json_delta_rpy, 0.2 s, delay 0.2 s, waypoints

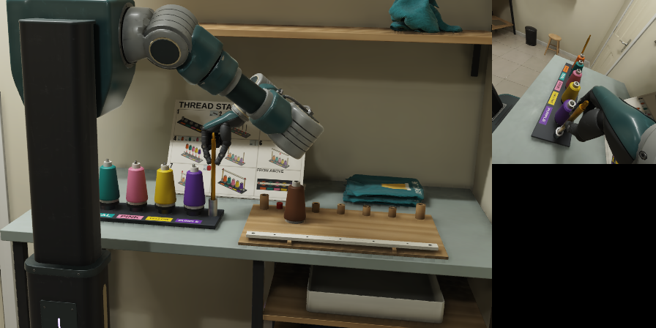R 439 -180 169, -26 7 -96, 14 99 3, 3, tips 16 33 124, 16 55 125, 7 45 63, -10 43 56, -22 41 51. Base. Camera -1196 -501 602, 96 14 -26, 15 -99 2

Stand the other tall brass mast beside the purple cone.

{"arm": {"position": {"x": 2.3, "y": -1.7, "z": 2.0}, "rotation": {"roll": 0.2, "pitch": 0.1, "yaw": -0.3}, "grip": 0.07, "thumb": {"thumb_x": -0.2, "thumb_y": -2.6, "thumb_z": 0.1}, "index": {"index_x": -0.7, "index_y": 3.6, "index_z": 0.3}, "middle": {"middle_x": 0.0, "middle_y": 0.0, "middle_z": -0.2}, "ring": {"ring_x": -0.1, "ring_y": 0.3, "ring_z": -0.3}, "little": {"little_x": 0.7, "little_y": -0.7, "little_z": 0.2}}, "base": {"forward": -0.1, "left": -1.0, "turn_left": 0.0}}
